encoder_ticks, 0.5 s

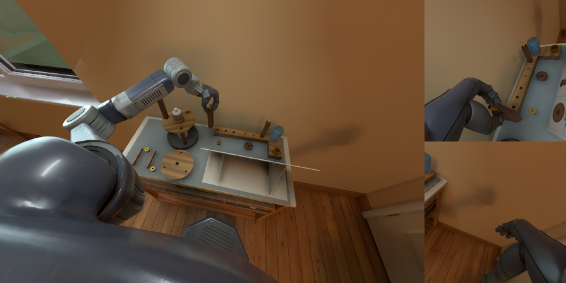R joints 86 57 -37 82 61 -95 -30, 392 -572 301, 0 0 -100, 100 0 0, 96, tips 15 -12 123, 21 106 124, 4 106 125, -13 107 122, -28 104 102. L joints 59 75 -77 95 70 -67 8, 545 229 281, 0 0 -100, -91 42 0, 15, tips 15 -32 124, 24 -63 125, 7 -61 126, -10 -43 56, -22 -42 51. Torso joints 654. Base. Head 23 55. Camera 100 28 724, 53 23 -82, 39 -92 0
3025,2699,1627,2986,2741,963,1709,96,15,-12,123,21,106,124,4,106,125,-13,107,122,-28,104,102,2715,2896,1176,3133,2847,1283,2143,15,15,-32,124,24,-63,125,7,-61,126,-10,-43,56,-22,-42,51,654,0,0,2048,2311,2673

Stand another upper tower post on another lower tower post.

3024,2699,1627,2986,2740,963,1710,96,15,-12,123,21,106,124,4,106,125,-13,107,122,-28,104,102,2884,2912,1270,3093,3101,1158,1742,1,17,-48,119,23,-56,123,6,-53,122,-10,-43,56,-22,-42,51,654,0,0,2048,2310,2673
